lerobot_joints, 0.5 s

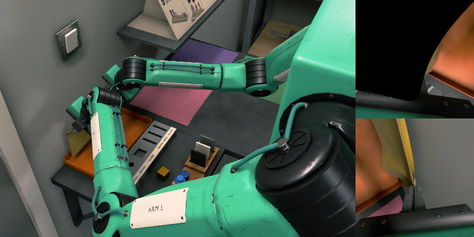R joints 31 16 -37 79 -2 -69 -50, 739 -212 137, 63 -20 -75, 77 0 64, 3. L joints 43 4 -60 67 5 -65 -33, 736 -18 138, 64 -1 -77, -77 1 -64, 2. Torso joints 847. Base. Camera 104 549 947, 32 -65 -69, -89 -46 2
{"right_j1.pos": 30.7, "right_j2.pos": 16.3, "right_j3.pos": -36.8, "right_j4.pos": 79.0, "right_j5.pos": -1.9, "right_j6.pos": -69.1, "right_j7.pos": -50.4, "right_grip.pos": 2, "left_j1.pos": 43.2, "left_j2.pos": 3.9, "left_j3.pos": -59.5, "left_j4.pos": 67.3, "left_j5.pos": 5.3, "left_j6.pos": -65.1, "left_j7.pos": -33.2, "left_grip.pos": 2, "t1.pos": 846.5, "forward.pos": 0.0, "left.pos": 0.0, "turn_left.pos": 0.0}

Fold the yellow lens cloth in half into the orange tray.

{"right_j1.pos": 30.7, "right_j2.pos": 16.3, "right_j3.pos": -36.8, "right_j4.pos": 79.0, "right_j5.pos": -1.9, "right_j6.pos": -69.1, "right_j7.pos": -50.4, "right_grip.pos": 4, "left_j1.pos": 43.2, "left_j2.pos": 4.0, "left_j3.pos": -59.5, "left_j4.pos": 67.3, "left_j5.pos": 5.2, "left_j6.pos": -65.1, "left_j7.pos": -33.2, "left_grip.pos": 0, "t1.pos": 846.5, "forward.pos": 0.0, "left.pos": 0.2, "turn_left.pos": 0.0}
